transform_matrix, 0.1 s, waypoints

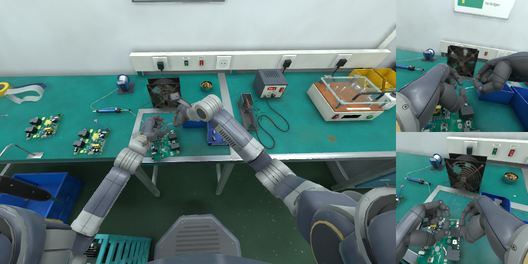R 531 86 78, -15 57 -81, 99 4 -15, 0, tips 18 41 106, 19 51 107, 7 44 65, -10 42 57, -22 42 52. L 529 118 72, 51 -61 -60, -86 -41 -32, 0, tips 18 -37 106, 18 -58 108, 6 -43 74, -10 -40 66, -22 -39 59. Base. Head -2 54. Camera 106 -2 604, 58 -2 -81, -4 -100 0
right matrix: 0.052 0.988 -0.146 0.531 0.817 0.042 0.575 0.086 0.574 -0.149 -0.805 0.078; gripper: 0.000; thumb: 0.018 0.041 0.106; index: 0.019 0.051 0.107; middle: 0.007 0.044 0.065; ring: -0.010 0.042 0.057; little: -0.022 0.042 0.052
left matrix: 0.051 -0.858 0.511 0.529 -0.679 -0.406 -0.612 0.118 0.733 -0.316 -0.603 0.072; gripper: 0.000; thumb: 0.018 -0.037 0.106; index: 0.018 -0.058 0.108; middle: 0.006 -0.043 0.074; ring: -0.010 -0.040 0.066; little: -0.022 -0.039 0.059
base: 0.000 0.000 0.000
head: -0.041 0.948

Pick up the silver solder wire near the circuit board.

right matrix: 0.060 0.980 -0.192 0.531 0.735 0.087 0.672 0.087 0.675 -0.181 -0.715 0.082; gripper: 0.001; thumb: 0.018 0.044 0.105; index: 0.020 0.049 0.106; middle: 0.007 0.045 0.065; little: -0.021 0.041 0.052
left matrix: 0.067 -0.856 0.513 0.528 -0.676 -0.417 -0.607 0.118 0.734 -0.306 -0.606 0.074; gripper: 0.001; index: 0.018 -0.058 0.109; little: -0.021 -0.039 0.059
head: -0.035 0.947
